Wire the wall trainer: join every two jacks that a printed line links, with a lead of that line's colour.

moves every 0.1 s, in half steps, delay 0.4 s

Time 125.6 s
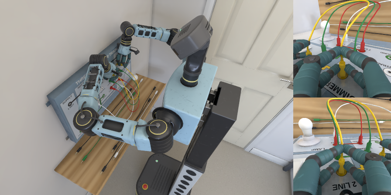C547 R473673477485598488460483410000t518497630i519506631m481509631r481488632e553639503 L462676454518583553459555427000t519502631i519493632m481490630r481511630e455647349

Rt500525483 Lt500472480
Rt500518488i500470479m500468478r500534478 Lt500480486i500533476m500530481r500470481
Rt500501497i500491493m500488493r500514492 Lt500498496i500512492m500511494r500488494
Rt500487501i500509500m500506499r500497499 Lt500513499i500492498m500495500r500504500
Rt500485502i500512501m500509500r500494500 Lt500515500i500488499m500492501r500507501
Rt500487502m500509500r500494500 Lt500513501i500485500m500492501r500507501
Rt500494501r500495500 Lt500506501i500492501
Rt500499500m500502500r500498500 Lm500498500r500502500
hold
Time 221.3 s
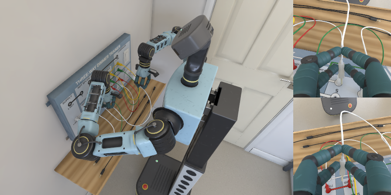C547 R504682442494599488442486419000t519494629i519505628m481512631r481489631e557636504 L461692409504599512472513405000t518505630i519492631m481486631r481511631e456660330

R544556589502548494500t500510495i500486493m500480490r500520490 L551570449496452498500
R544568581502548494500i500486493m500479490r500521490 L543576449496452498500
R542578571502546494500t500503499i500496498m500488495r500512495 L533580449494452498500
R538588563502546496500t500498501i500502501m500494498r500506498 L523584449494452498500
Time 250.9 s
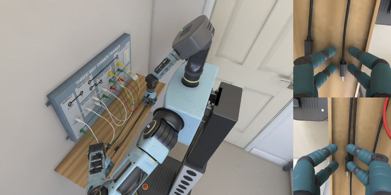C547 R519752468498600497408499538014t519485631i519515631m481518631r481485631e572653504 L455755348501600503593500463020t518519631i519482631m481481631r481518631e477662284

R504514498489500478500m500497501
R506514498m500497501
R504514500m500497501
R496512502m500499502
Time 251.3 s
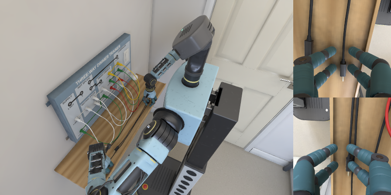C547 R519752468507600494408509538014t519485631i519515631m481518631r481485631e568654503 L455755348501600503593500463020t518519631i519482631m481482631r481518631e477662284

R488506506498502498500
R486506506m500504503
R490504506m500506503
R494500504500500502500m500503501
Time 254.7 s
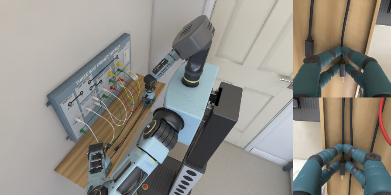C547 R516755469499600497408500538000t519497632i519508632m481512631r481490630e569654503 L455755348501600503593500463000t518504632i519493632m481489631r481512631e477662284

R502480500 L502480500
R502468498 L502468498
R502468498 L504468498
hold
R502492500
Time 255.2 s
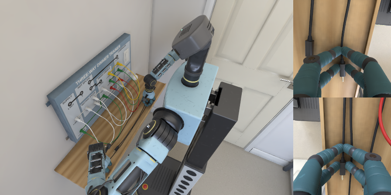C547 R516754469499600497408500539000t519497632i519508632m481512631r481490630e570654504 L455754348501600503593500463000t518504632i519493632m481489631r481512631e477662283

hold
hold
hold
hold
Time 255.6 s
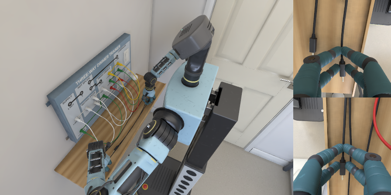C547 R516750469499600497408500538000t519497632i519508632m481512631r481490630e571652504 L455750348501600503593500463000t518504632i519493632m481489631r481512631e478660282

R512494490500496502500 L510492492502506500500
R519490478500492504500 L518482486504512502500
R521482447500484504500 L516456482510522504500
R518474416498476506500 L510430482514530506500
R501466390498470508500 L494406490518538506500
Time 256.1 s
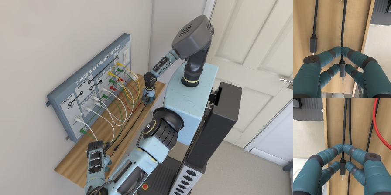C547 R516750469499600497408500538000t519497632i519508632m481512631r481490630e571652504 L455750348501600503593500463000t518504632i519493632m481489631r481512631e478659282

R483460378498466508500e432518492 L482394500518542506500
R463454375498464508500 L476388513518542506500
R453450379496464508500 L475388523518542508500
R445444385496462510500 L477392533520544509500
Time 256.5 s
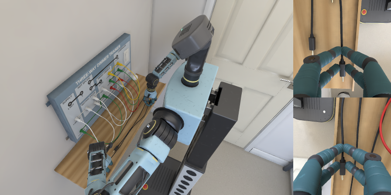C547 R519747460497600496404498529000t519497632i519508632m481512631r481490630e571653504 L457742345499600509587505451000t518504632i519493632m481489631r481512631e481650276

R443438391496460510500 L483396540520544509500
R439432398496458512500e399496463 L487400548520544509500
R436426408496458512500e405482464 L491404554520544509500
R434422422496456512500 L494408562520546509500
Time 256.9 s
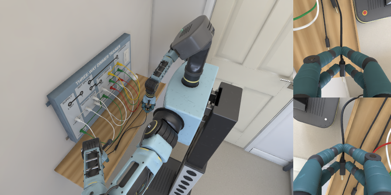C547 R514740442493600495401494512000t519497632i519508632m481512631r481490630e559656502 L454726347498598518575513435000t518504632i519493632m481489631r481512631e484643273

R434416434496456512500 L496414568520546509500
R433412448496454512500 L500420574520546509500
R435408460496454512500 L500424578520544509500
R435406476496454512500r500518491 L502428584520544509500
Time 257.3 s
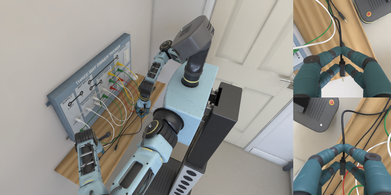C547 R504729424489599491401488489000t519497632i519508632m481512631r481490630e542656496 L451709354499596529555524420000t518504632i519493632m481489631r481512631e485639272

R436406488496456512500 L502432588520544509500
R438404502496456512500 L504438594520544509500e442532559
R438404516496456512500 L502442598522544509500e442532567
R437406530496454512500 L501446600520544509500
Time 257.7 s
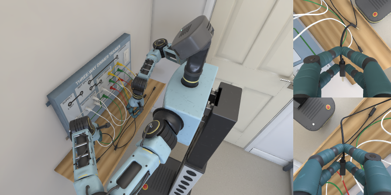C547 R491713414486598485410481461000t519497632i519508632m481512631r481490630e530648491 L450694368504592540529537412000t518504632i519493632m481489631r481512631e478644277

R437408542496454512500 L503450604520544509500
R437414554496454512500 L503454608520544509500
R436420564498456512500 L503460610520542509500
R440432569498460512500 L503464604520540509500
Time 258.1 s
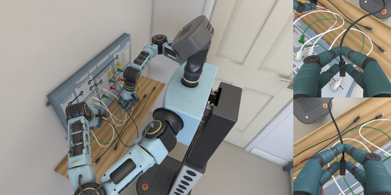C547 R481699413485597480422475442000t519497632i519508632m481512631r481490630e529643490 L450685381510588547507546412000t519504632i519493632m481489631r481512631e470648285

R446446569498464510500e506484504 L506472594518536508500e474512563
R459462555498474508500 L506480570514526506500e478504567
R471476539500482506500 L505486548510518504500
R485486520500490504500 L503492526
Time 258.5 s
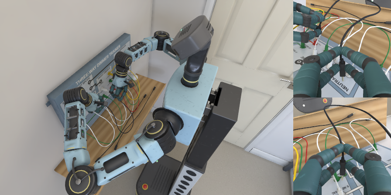C547 R468683423485595473444469423000t519497632i519508632m481512631r481490630e531637492 L450676402521582553480556420000t519504632i519493632m481489631r481512631e459654305

hold
R500498500
hold
hold
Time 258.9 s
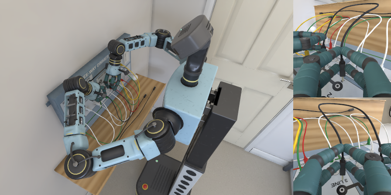C547 R461677432485594469458466416000t519497632i519508632m481512631r481490630e531636493 L451673413527579555466561428000t519504632i519493632m481489631r481512631e456655314

hold
hold
hold
hold
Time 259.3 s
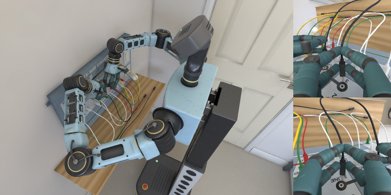C547 R461676432485594469459466415000t519497632i519508632m481512631r481490630e531636493 L451673414527579556466562429000t519504632i519493632m481489631r481512631e456655314

hold
hold
hold
hold
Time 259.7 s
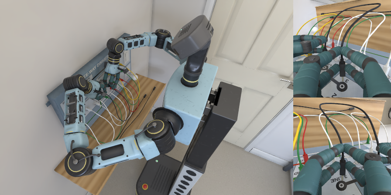C547 R461677432485594469459466416000t519497632i519508632m481512631r481490630e531636493 L451673414527579556466562429000t519504632i519493632m481489631r481512631e456655314

hold
hold
hold
hold
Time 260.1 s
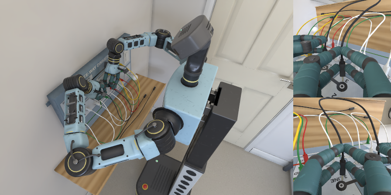C547 R461677432485594469459466416000t519497632i519508632m481512631r481490630e531636493 L451673414527579556466562429000t519504632i519493632m481489631r481512631e456655314

hold
hold
R498496508500498500500 L496494498500506502500
R492494514500494500500 L488492500500510502500
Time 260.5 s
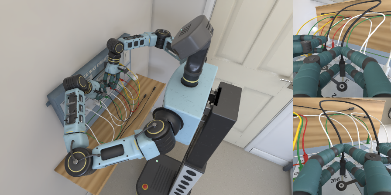C547 R461677432485594469459466416000t519497632i519508632m481512631r481490630e531636493 L451673414527579556466562429000t519504632i519493632m481489631r481512631e456655314

R490496516 L484492502
R488500512 L486498504
R490502506 L490500506
R492502502 L494502506500500502500
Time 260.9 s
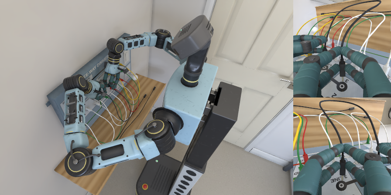C547 R461676432485594469459466415000t519497632i519508632m481512631r481490630e531636493 L450673414527579555465562429000t519504632i519493632m481489631r481512631e456655314

R496498502502502504500 L496500504502498504500
R496496504504504508500 L496500502504494508500
R498494504506504512500 L496498502506492510500
R498494504506504512500 L498498502506490510500
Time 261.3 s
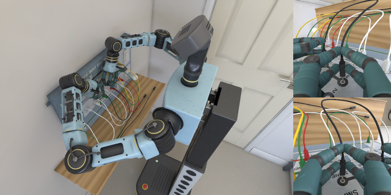C547 R458676435486594468461466414000t519497632i519508632m481512631r481490630e530636492 L448672415529579554462561431000t519504632i519493632m481489631r481512631e456654317

R500496502
R500498502502502504500 L498498500502496504500
hold
hold
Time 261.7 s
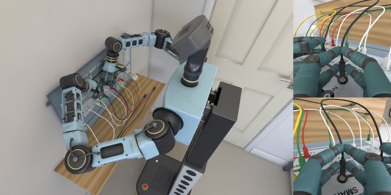C547 R457676435483594470461466415000t519497632i519508632m481512631r481490630e531636492 L447672415525579556462561431000t519504632i519493632m481489631r481512631e456654316

hold
hold
hold
R498498502
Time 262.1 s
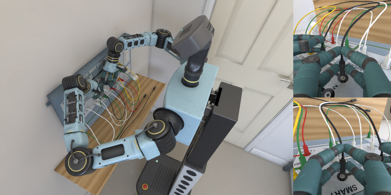C547 R457676435479594472461466414000t519497632i519508632m481512631r481490630e532636493 L446672416521579558462561431000t519504632i519493632m481489631r481512631e456654315

R494500504t500522486i500468479m500472484r500528483 L494500504t500478487i500532479m500529483r500471483
R490500506t500529479i500459467m500463473r500537473 L490500506t500472480i500540467m500538472r500462473
R486500508i500458466m500462473r500537472 L486500508i500541466m500539471r500462472
R484500510m500462472r500537472 L484500508t500472480r500462472
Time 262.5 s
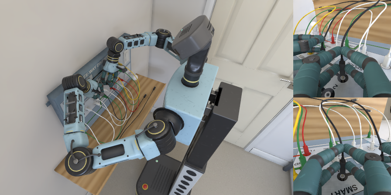C547 R457676435479594472461466414000t519497632i519508632m481512631r481490630e532636493 L446672415521579558462561431000t519504632i519493632m481489631r481512631e456654315

R484500508 L484500508
R486500508 L484498508
R484500508 L478500511
R484502510 L472502513
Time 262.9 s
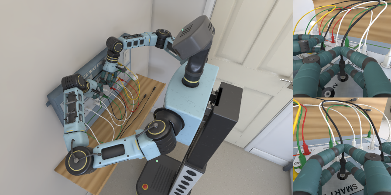C547 R456676436479594472461466414000t519498631i519507632m481512630r481491630e531636492 L445672416521579558462561431000t519503631i519493632m481490631r481511630e456654316

R484502510500502502500 L474502513
R482502512
R478502511 L486500508
R474502515 L488500506
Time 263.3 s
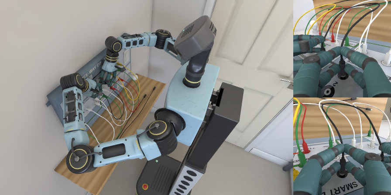C547 R455676436479594472461466414000t519498631i519507632m481512630r481490630e530636491 L444672417521579558462561431000t519503631i519493632m481490631r481511631e455654318

R476502513
L490502506
R490502506 L494502504
R500502502 L498502502
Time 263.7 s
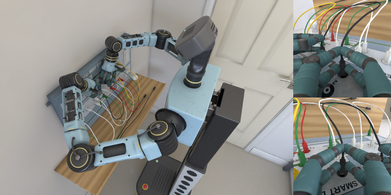C547 R454675437479594472461466414000t519498631i519507632m481512630r481490630e530636491 L443672417521579558462561431000t519503631i519493632m481490630r481512631e455654319

R506502498 L504500498
R510500496 L510500496
R510500496e506494504 L510500496
hold
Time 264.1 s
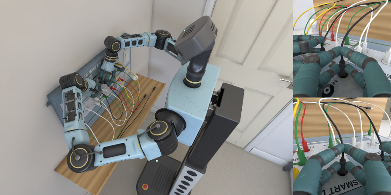C547 R454676437479594472461466414000t519498631i519507632m481512630r481490630e530636491 L444672417521579558462561431000t519503631i519493632m481490631r481511631e455654318

hold
hold
L506498498
hold
